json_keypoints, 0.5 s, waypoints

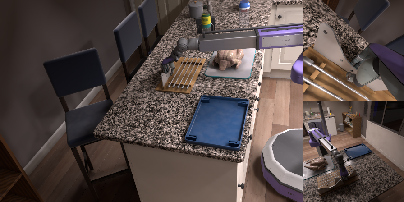R 826 437 57, 0 0 -100, 96 28 0, 17, tips 15 31 122, 21 64 123, 4 63 123, -12 64 120, -27 66 108. Base. Camera -232 1699 1072, 57 -57 -59, -78 -61 -16
{"arm": {"points": [826.5, 437.6, 176.6, 808.5, 432.2, 56.6, 844.0, 442.7, 56.5], "thumb": [15.1, 31.4, 122.3], "index": [20.9, 63.7, 122.9], "middle": [4.1, 63.3, 122.8], "ring": [-12.4, 64.4, 119.8], "little": [-27.4, 66.0, 107.8]}, "base": [0.0, 0.0, 0.000]}

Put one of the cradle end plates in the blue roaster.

{"arm": {"points": [826.0, 437.9, 177.0, 813.7, 434.2, 57.0, 837.9, 441.3, 57.0], "thumb": [15.1, 37.4, 122.3], "index": [20.9, 58.5, 121.9], "middle": [4.1, 58.3, 122.8], "ring": [-12.5, 56.5, 119.9], "little": [-27.4, 61.0, 107.8]}}
